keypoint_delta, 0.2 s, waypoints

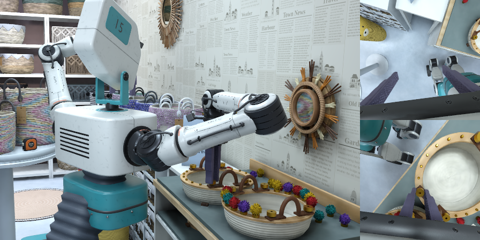R 112 366 1229, 0 100 0, 61 0 79, 23. L -238 118 1625, 0 100 0, 70 0 -71, 128. Base. Camera 1274, 0 14 99, 100 -2 0

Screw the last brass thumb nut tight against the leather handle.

R500500500514500519487500481 L500500500 B500500500
